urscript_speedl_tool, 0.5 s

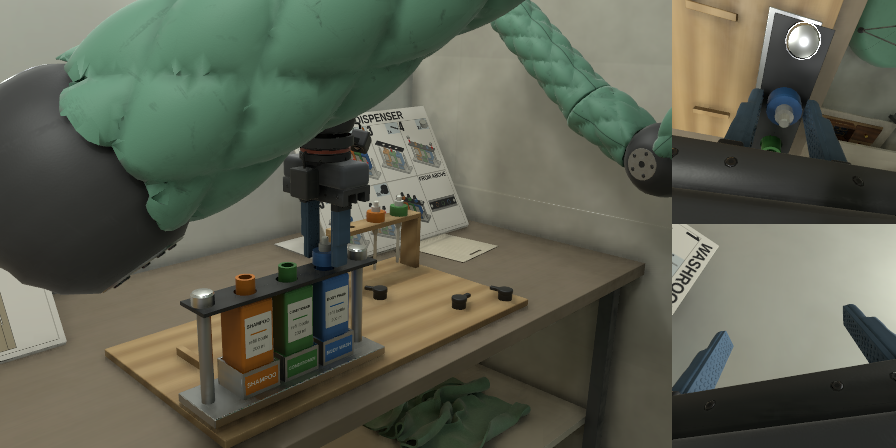R 100 -23 1393, -96 25 -9, -19 -88 -43, 110. L -13 276 830, 0 100 0, 69 0 -72, 41. Base. Camera 444, 0 28 96, 100 0 0

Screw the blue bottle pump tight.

speedl(in_tool([0.000, 0.000, 0.000, 0.00, 0.00, 0.00]), a=5) # right
rq_move(0) # right
speedl(in_tool([-0.001, 0.000, 0.001, 0.00, 0.00, 0.21]), a=5) # left
rq_move(253) # left
set_base([0.000, 0.000, 0.000])
